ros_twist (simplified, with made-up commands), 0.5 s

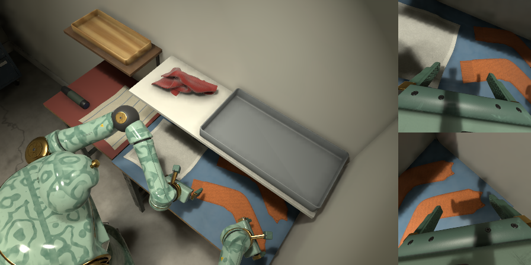R 645 -353 870, 55 -6 -83, -20 -98 -7, 110. L 539 -47 873, 64 25 -73, 42 -90 6, 110. Base. Camera 294 -427 1960, 32 43 -84, 85 -52 5

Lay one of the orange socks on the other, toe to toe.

right_twist: {linear: {x: 0.093, y: 0.015, z: -0.032}, angular: {x: 0.00, y: 0.00, z: -0.10}}
right_gripper: {position: 0.040}
left_twist: {linear: {x: 0.119, y: 0.030, z: -0.034}, angular: {x: 0.02, y: -0.03, z: 0.03}}
left_gripper: {position: 0.036}
cmd_vel: {linear: {x: 0.000, y: 0.000}, angular: {z: 0.000}}
